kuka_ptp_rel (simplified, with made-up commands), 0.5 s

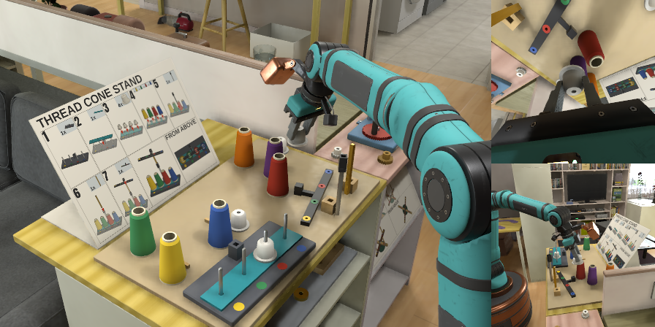R joints 17 15 85 9 60 -25, 857 -215 170, 38 3 -93, -9 100 0, 34. Camera -101 484 820, 73 -42 -53, -50 -87 0

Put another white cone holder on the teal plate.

PTP_REL {A1 -4.39, A2 -10.48, A3 12.53, A4 -1.61, A5 -2.61, A6 4.64}
GRIP(0.0)
